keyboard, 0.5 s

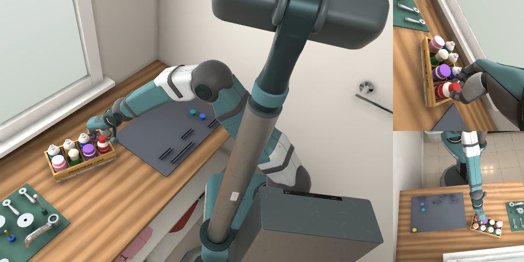R -254 901 731, 4 99 15, -96 0 27, 18, tips 13 30 124, 24 63 126, 6 62 124. Base. Camera 1013, 8 75 66, 99 -11 0

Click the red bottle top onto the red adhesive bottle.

> d1 s2 q1 x15
